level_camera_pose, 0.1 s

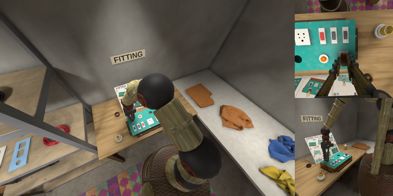R -138 831 385, 0 100 0, -91 0 -41, 19. Base. Camera 914, 0 80 60, 100 0 0
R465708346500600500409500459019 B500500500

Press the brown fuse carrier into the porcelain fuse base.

R465709346500600500409500459009
